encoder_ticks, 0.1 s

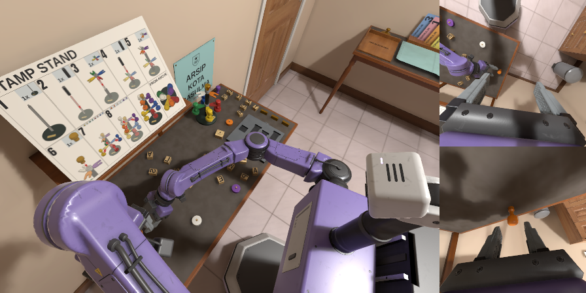R joints 86 8 94 68 -76 -58 11, 617 141 846, 30 60 -74, -89 45 0, 48. L joints 156 21 40 57 25 -147 78, 492 252 1197, 0 0 -100, 0 100 0, 94. Torso joints 597. Base. Camera 329 271 1673, 18 -55 -81, -91 -41 8
3027,2139,3114,2820,1183,1392,2168,48,3825,2291,2498,2700,2337,379,2938,94,597,0,0,2048

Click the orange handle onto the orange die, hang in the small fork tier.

3006,2051,3107,2697,1187,1409,2115,48,3825,2292,2498,2700,2336,379,2937,94,597,0,0,2048
